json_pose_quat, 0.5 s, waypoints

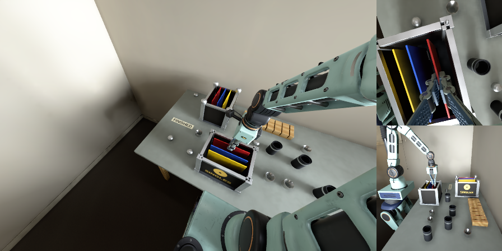R 334 126 175, 0 11 -99, 100 0 0, 3. Base. Head 28 52. Camera -14 170 698, 54 29 -79, 47 -88 0
{"arm": {"position": [0.334, 0.126, 0.175], "rotation": [0.037, -0.707, -0.705, -0.037], "gripper": 0.003}, "base": [0.000, 0.000, 0.000], "head": [0.489, 0.908]}

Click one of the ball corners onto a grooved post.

{"arm": {"position": [0.334, 0.126, 0.181], "gripper": 0.014}}
